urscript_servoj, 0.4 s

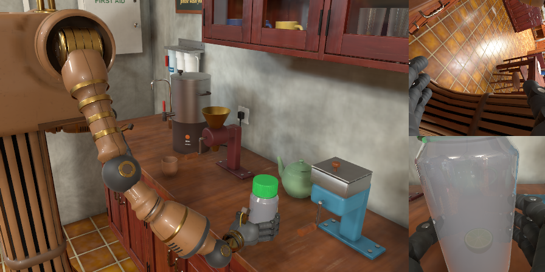R joints -3 36 42 -12 60 133, 505 -546 71, 96 26 0, 26 -96 0, 80, tips 0 -52 145, 23 46 146, 0 45 146, -23 45 147. L joints -24 9 116 -112 96 -124, 260 74 119, -15 -85 -50, -59 -33 74, 119, tips 0 69 145, 23 -67 146, 0 -67 147, -23 -67 146. Torso joints 925. Camera -176 -1209 704, 52 77 -36, 83 -56 1
servoj([-0.0523, 0.6254, 0.7343, -0.2153, 1.0454, 2.3198]) # right
rq_move(94) # right
set_thumb([0.000, -0.052, 0.145]) # right
set_index([0.023, 0.046, 0.146]) # right
set_middle([0.000, 0.045, 0.146]) # right
set_ring([-0.023, 0.045, 0.147]) # right
servoj([-0.4244, 0.1525, 2.0168, -1.9568, 1.6722, -2.1628]) # left
rq_move(15) # left
set_thumb([0.000, 0.069, 0.145]) # left
set_index([0.023, -0.067, 0.146]) # left
set_middle([0.000, -0.067, 0.147]) # left
set_ring([-0.023, -0.067, 0.146]) # left
set_torso([0.925])

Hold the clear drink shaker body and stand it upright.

servoj([-0.0436, 0.6211, 0.7157, -0.2217, 1.0536, 2.3179]) # right
rq_move(124) # right
set_thumb([0.000, -0.019, 0.141]) # right
set_index([0.023, 0.029, 0.145]) # right
set_middle([0.000, 0.027, 0.145]) # right
set_ring([-0.023, 0.027, 0.145]) # right
servoj([-0.4246, 0.1537, 2.0176, -1.9557, 1.6723, -2.1621]) # left
set_index([0.023, -0.067, 0.147]) # left
